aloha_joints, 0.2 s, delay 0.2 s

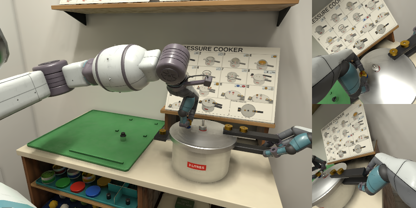R joints 98 61 -53 81 126 -59 9, 829 -326 108, -20 80 -57, 97 25 0, 11, tips 24 36 153, 24 79 154, 9 55 78. L joints 130 22 -81 103 59 -99 86, 762 -69 153, 0 1 -100, -99 -17 0, 8, tips 25 -38 132, 27 -77 135, 9 -56 79. Torso joints 289. Base. Camera 137 -352 455, 79 52 -32, 56 -83 1
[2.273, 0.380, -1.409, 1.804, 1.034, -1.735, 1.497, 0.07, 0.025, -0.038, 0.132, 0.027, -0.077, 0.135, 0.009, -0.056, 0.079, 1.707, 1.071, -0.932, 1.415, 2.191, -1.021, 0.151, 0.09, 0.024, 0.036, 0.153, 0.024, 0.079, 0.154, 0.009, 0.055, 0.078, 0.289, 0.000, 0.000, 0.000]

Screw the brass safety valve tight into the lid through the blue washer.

[2.271, 0.380, -1.409, 1.813, 1.033, -1.740, 1.505, 0.00, 0.027, -0.050, 0.128, 0.029, -0.065, 0.130, 0.009, -0.056, 0.079, 1.707, 1.072, -0.934, 1.415, 2.190, -1.021, 0.155, 0.00, 0.030, 0.066, 0.143, 0.029, 0.050, 0.142, 0.009, 0.055, 0.078, 0.289, 0.000, 0.000, 0.000]
